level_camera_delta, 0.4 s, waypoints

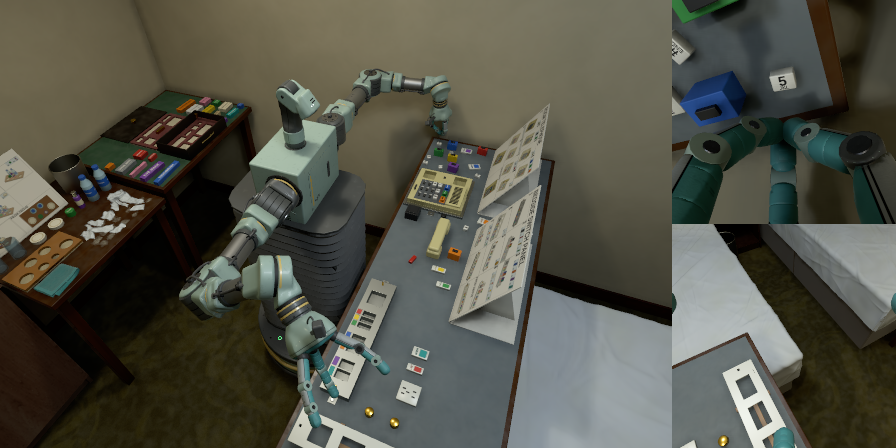R -28 744 318, 51 49 -71, -84 44 -31, 142, tips 0 -82 147, 71 41 147, -71 41 147. L 409 1116 1640, 18 98 11, -96 14 25, 0, tips 0 7 147, 7 -4 147, -6 -4 147. Base. Camera 1182, -4 71 70, 100 6 0

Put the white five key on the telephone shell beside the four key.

R500500500t500500500m500500500 L499539497499500500501t500497498i495502497m505502497 B500500500
